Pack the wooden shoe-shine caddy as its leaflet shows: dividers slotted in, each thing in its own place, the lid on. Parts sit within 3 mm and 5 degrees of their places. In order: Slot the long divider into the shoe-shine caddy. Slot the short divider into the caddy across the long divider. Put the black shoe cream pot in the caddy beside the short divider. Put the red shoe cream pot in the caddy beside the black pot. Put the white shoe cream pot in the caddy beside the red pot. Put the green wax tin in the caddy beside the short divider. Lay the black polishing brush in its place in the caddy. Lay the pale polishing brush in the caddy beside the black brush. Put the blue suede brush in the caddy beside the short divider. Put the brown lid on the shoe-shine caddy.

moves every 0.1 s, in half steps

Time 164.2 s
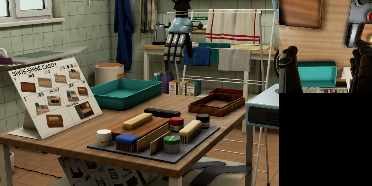C513 R548572745500600500446500416153t500408676i530590678m500590678r470590678e624448677

hold
B495500500
B482500500
B465500499
B453500499
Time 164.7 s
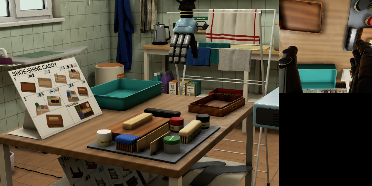C513 R556572741500600500446500416153t500408676i530590678m500590678r470590678e630449674

B450500499
B455500499
B468500499
hold
hold
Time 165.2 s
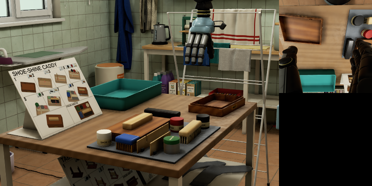C513 R570571732500600500446500416153t500408676i530590678m500590678r470590678e646448664

hold
hold
R499498496
R486506480500506500500t500503500i500497500m500497500r500497500
R473510456500512500500t500507500i500493500m500493500r500493500
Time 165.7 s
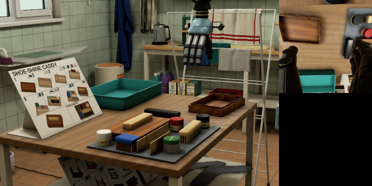C513 R568573730500600500444500417153t500410676i530588678m500588678r470588678e645448664

R455514423499524502500t500510500i500490500m500490500r500490500
R440520400499534502500t500510499i500490499m500490499r500490499
R434524387497542501500t500509499i500490499m500490499r500490499
R432524387497548501500t500507500i500490500m500490500r500490500
R433524385497554503500t500507500i500490500m500490500r500490500
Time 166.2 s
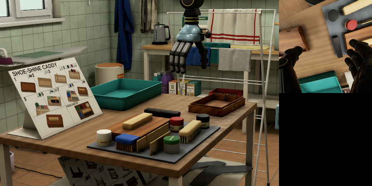C513 R553578704499600499419499442125t500423676i530571678m500571678r470571678e640447657

R431524384499558504500t500507500i500489500m500489500r500489500
R434524387499558504500t500507500i500489500m500489500r500489500
R436524392498558506500t500508499i500489500m500489500r500489500
R439528396498558506500t500508499i500489500m500489500r500489500
R439532398499556504500t500509500i500489500m500489500r500489500
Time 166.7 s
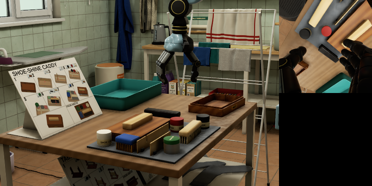C513 R536585676496600500401496489097t500434676i530554678m500554678r470554678e631448650

R438538399499554504500t500509500i500489500m500489500r500489500
R439544402499554504500t500510500i500489500m500489500r500489500
R443550403499552504500t500511500i500488500m500488500r500488500
R445558404501546504500t500510500i500488500m500488500r500488500
R445566408501542504500t500510500i500488500m500488500r500488500
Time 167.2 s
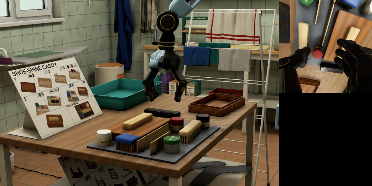C513 R521597652494600503406494533066t500448676i530537678m500537678r470537678e615452645

R447574411501538504500t500511500i500488500m500488500r500488500
R452574419501532504500t500511500i500489500m500489500r500489500
R465564437501518503500t500512500i500489500m500489500r500489500
R478542460t500512500i500489500m500489500r500489500
R489520483t500512500i500495500m500495500r500495500
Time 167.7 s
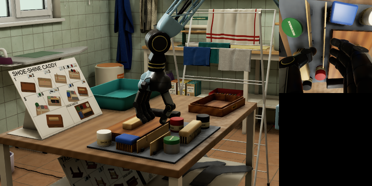C513 R512613636494600504414492550033t500464676i530520678m500520678r470520678e597460638

R498506495499500502500t500512500i500495500m500495500r500495500
Rt500512500
Rt500512500
Rt500505498i500496499m500496499r500496499
Rt500501500i500499500m500499500r500499500
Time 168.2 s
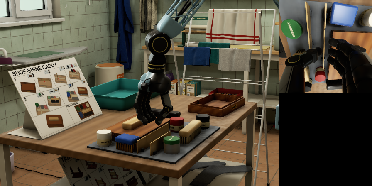C513 R512613635493600504414492550014t500479675i530516678m500516678r470516678e597460637

R500504500t500502500
R499520502t500506498i500498499m500498499r500498499
R499536502t500500501i500501500m500501500r500501500
R500546500t500501500
R502544501t500505498i500498499m500498499r500498499e473520511
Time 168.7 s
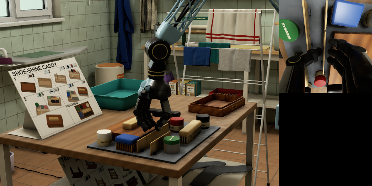C513 R512620635493600504414492550013t500480675i530516678m500516678r470516678e593463638

R502538501t500501500i500501500m500501500r500502500e477518511
R501528503r500501501e483514507
R501514498e492508499
Re498502499
hold
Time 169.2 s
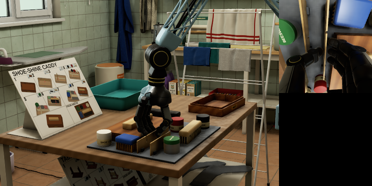C513 R512625636493600504414492550012t500481675i530516678m500516678r470517679e589466639

hold
R500502500r500498500
Rt500503501i500497501m500497501r500495500
R500502500t500504501i500496501m500496501r500494500
Rt500505500i500495500m500495500r500494499
Rt500506500i500494500m500494500r500494500
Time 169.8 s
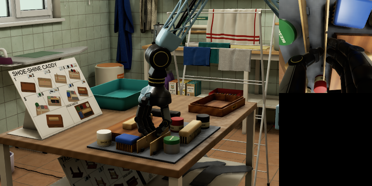C513 R512625635493600504414492550005t500485676i530513678m500513678r470511678e589466639

R499500502t500506500i500494500m500494500r500495500
Rt500501499i500499499m500499499r500499499
Rt500512494i500495497m500495497r500493496
R500502500t500523487i500489494m500490494r500488493
Rt500530483i500485493m500485493r500483492
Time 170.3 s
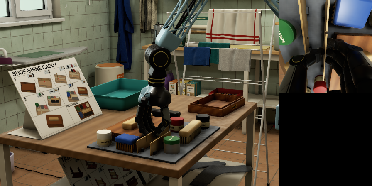C513 R512625636493600504414492550000t500487675i530510678m500509677r470509678e589466639

Rt500528484
R500490500
R500472500
R502446501
R503418503
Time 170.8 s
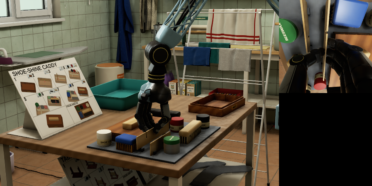C513 R512620636493600504414492550000t500488675i530509677m500509677r470509678e592464639

R517416525
R539438565
R561470598498502499500
R570488614
R570496614
